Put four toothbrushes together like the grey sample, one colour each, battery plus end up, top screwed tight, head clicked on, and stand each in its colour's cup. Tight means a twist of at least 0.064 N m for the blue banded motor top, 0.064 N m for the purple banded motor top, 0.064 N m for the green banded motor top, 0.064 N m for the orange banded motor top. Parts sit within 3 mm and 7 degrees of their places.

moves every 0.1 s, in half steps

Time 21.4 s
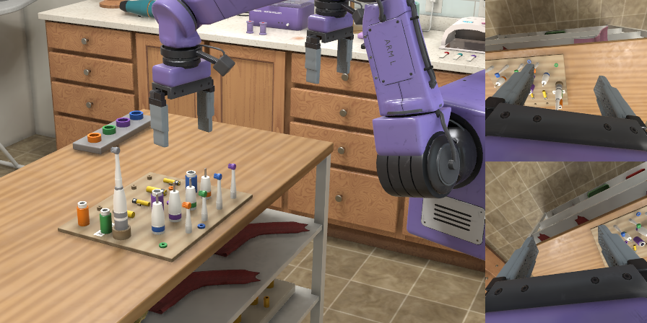C522 R547616650500600500432500427094e630563661 L477622574501600500432500426094e550544539

hold
R500494500 L500494500
R500480500e500482500 L500480500e500482500
R500462500e500464500 L500462500e500464500
R500446500e501448498 L500446500e501448498
R501440498e501444498 L501440498e501446498
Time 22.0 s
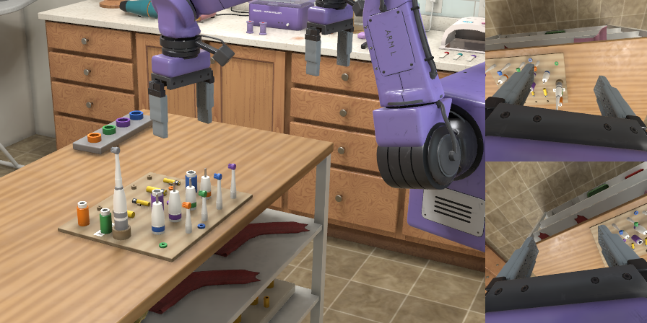C522 R547611650500600500432500427094e630559660 L477617574501600500432500426094e550539539

R501442498e501446498 L500442500e501446498
R500454500e501450503 L500454500e499448502
Re500468504 Le498464504
hold
hold
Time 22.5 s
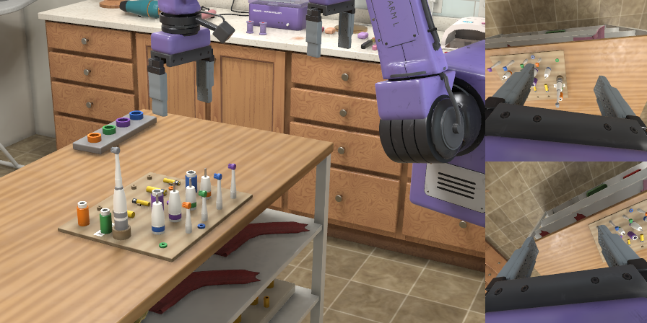C522 R547602650500600500432500427094e630550661 L477608574501600500432500426094e550530540

hold
hold
hold
B500500497
B500500488
B500500474
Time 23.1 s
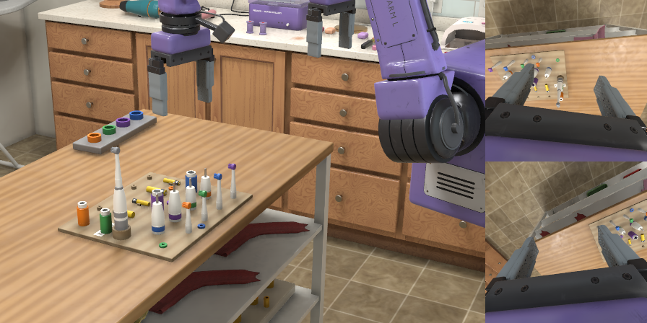C522 R548602651500600500431500427094e632550661 L477608575501600500432500427094e550530540

R504500502 L503498504 B500500459
B500500447
L504498505 B500500437
R504500502 L503498504 B500500429
B500500423
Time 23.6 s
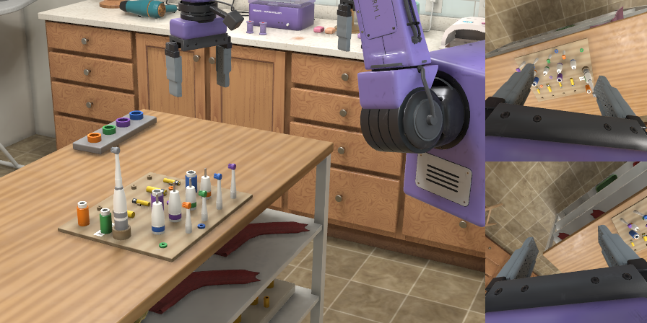C522 R566603662500600500420500440094e652550657 L483608599501600500420500440094e549530555

R502498501 L502500501 B500500421
L502500501 B500500422
B500500425
R501500498 B500500431
B500500439
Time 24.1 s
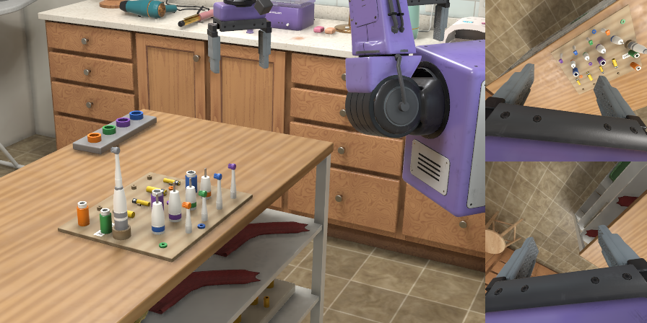C522 R598602674500600500407500464094e679550645 L501608636501600499407500464094e552530575

L497500496 B500500450
B500500462
R496500498 B500500476
L496500498 B501500489
R494500499 L495500497 B505500498
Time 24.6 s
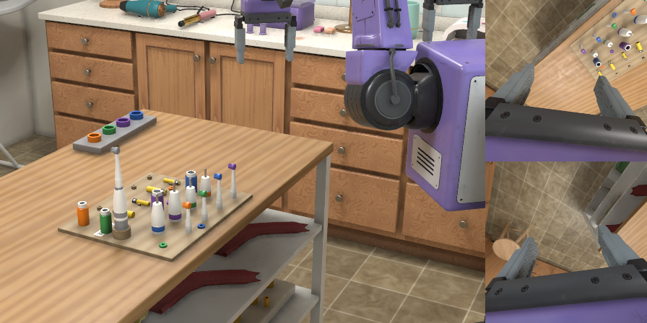C522 R615603676500600500402500478094e690550637 L514608653500600499403500478094e555530583

B513500501
R496500503 B524500501
B535500500
B544500500
B552500500
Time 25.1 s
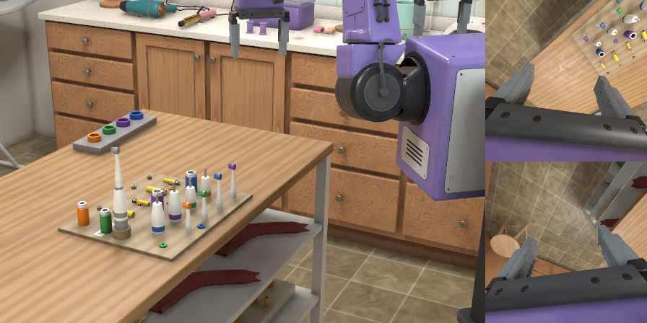C522 R612602686500600500402500478094e686550651 L511608662500600500403500478094e552530596

B558500500
L500500500 B564500500
B568500500
B572500500
B573500500
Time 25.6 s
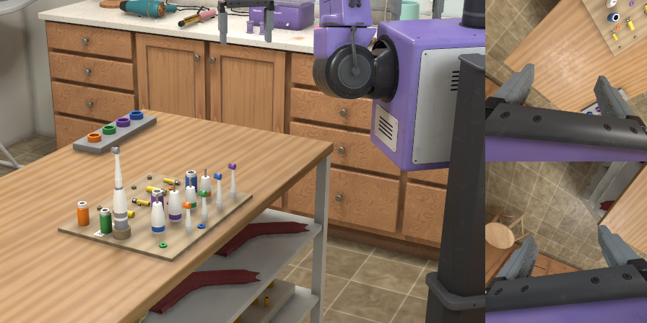C522 R604602721500600500402500478094e679550683 L503608698501600500403500478094e544530628

B572500500
B570500500
B566500500
B561500500
B555500500
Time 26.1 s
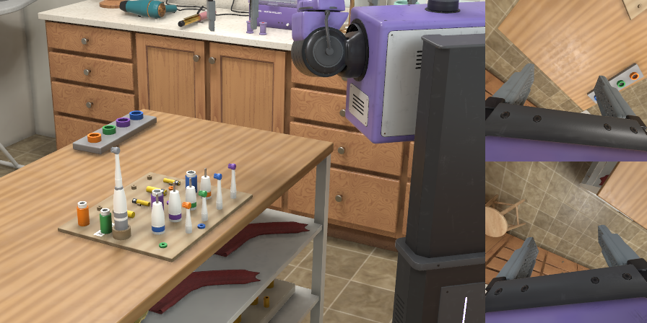C522 R597603756500600500402500478094e671550717 L495608733501600499403500478094e537530663

B548500500
B539500500
B529500500
B518500500
B508500500
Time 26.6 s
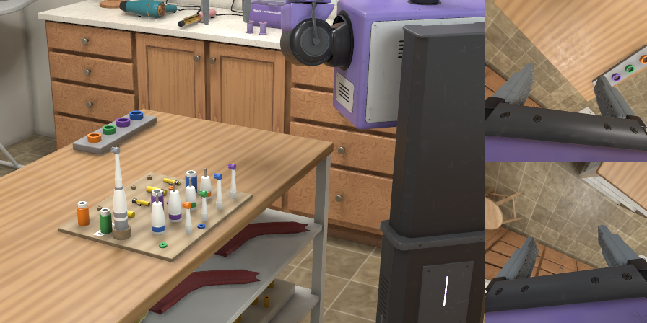C522 R593603775500600500402500478094e667550736 L491608751501600499403500478094e533530681

B502500502
B500500507
B499500513
B499500520
B500500525
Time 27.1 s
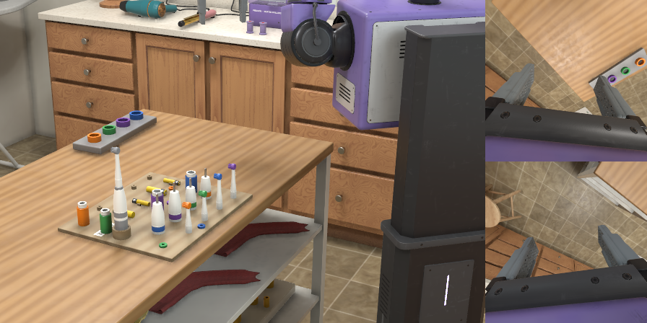C522 R589602774500600500403500475094e665550738 L489608747500600499403500474094e532530679

B500500531
R498500499 L499500497 B500500536
L499500497 B500500541
B500500546
L498500499 B500500551
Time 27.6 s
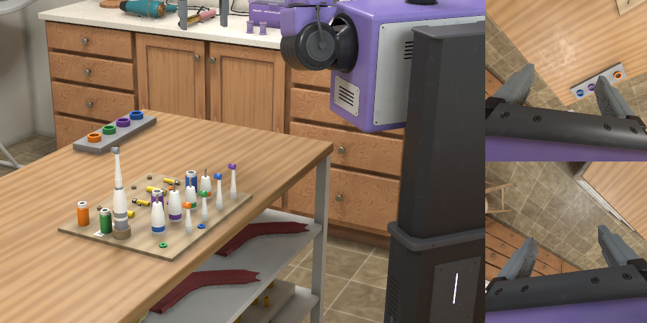C522 R573602771500600500407500462094e652550746 L477608731501600500408500462094e529530670

R498500499 B500500557
B500500561
L499500497 B500500565
B500500568
B500500573
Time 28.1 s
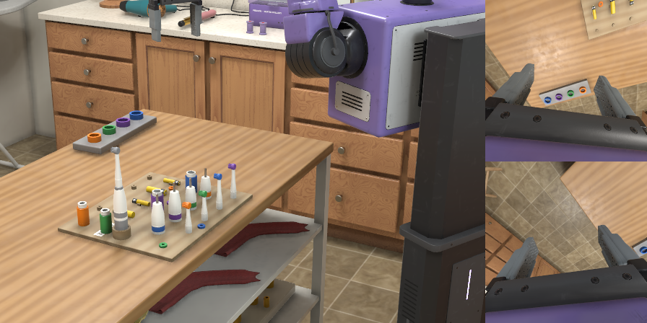C522 R547603762500600500418500443094e630550755 L462608702501600500418500442094e527530653

B500500576
R498498499 B500500579
B500500581
B500500584
R501500498 L501498498 B500500586
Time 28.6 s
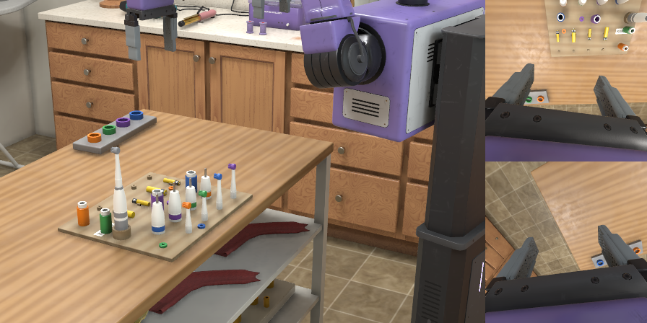C522 R518602743500600500438500422094e600550759 L454608661501600500438500422094e529530633

B500500588
B500500590
L501500498 B500500591
B500500591
B500500591
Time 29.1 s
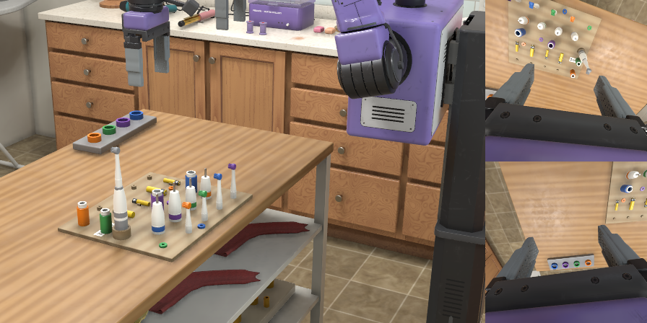C522 R493603712500600500466500406094e566550754 L458608614501600500466500406094e539530611

B500500591
B500500590
B500500589
B500500588
B500500586
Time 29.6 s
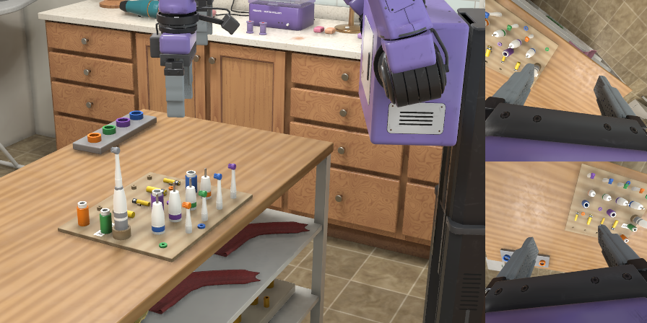C522 R480603675500600500497500400094e536550738 L478608571501600500498500400094e556530594

B500500584
B500500581
B500500579
B500500575
B500500572
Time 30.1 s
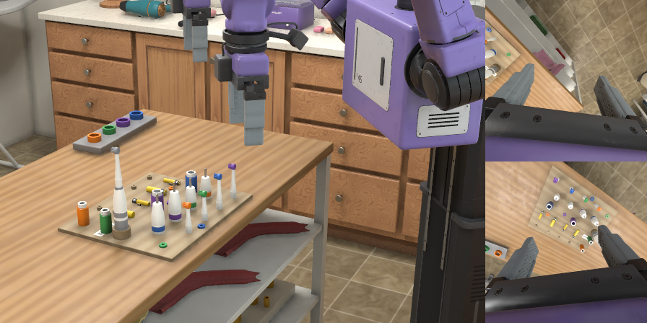C522 R478602643500600500524500403094e514550716 L504608542500600501524501403094e574530584

B500500568
B500500564
L499498502 B500500560
B500500555
R499500502 B500500550
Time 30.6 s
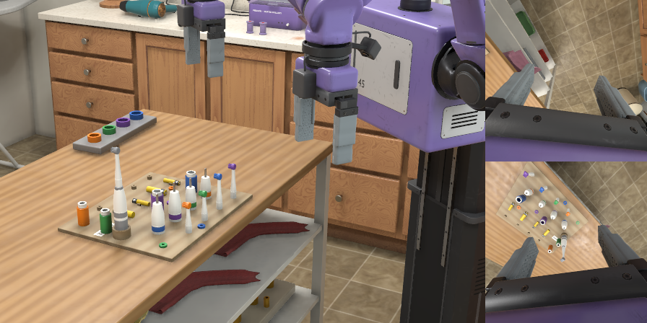C522 R485602612500600500547500412094e502550695 L534608521500600501547501412094e590530580

L499500502 B500500545
B500500541
R499500502 B500500535
B500500529
L499500502 B500500523
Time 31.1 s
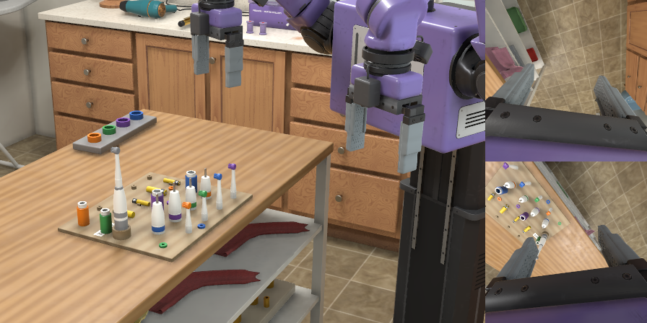C522 R491602597500600500559500419094e497550681 L553608513500600501559501419094e601530579

R498500504 B500500518
L496500503 B500500512
B500500507
hold
hold
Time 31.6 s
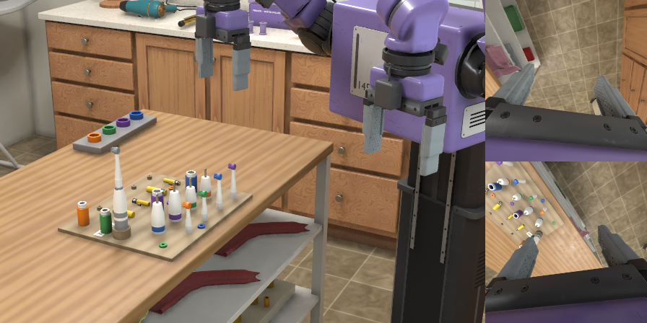C522 R493603593500600500562500422094e496550677 L559608512500600501563500422094e603530579

hold
hold
R496500498
R492504494496502503500
R481508488493502505500
R470510480488504510500
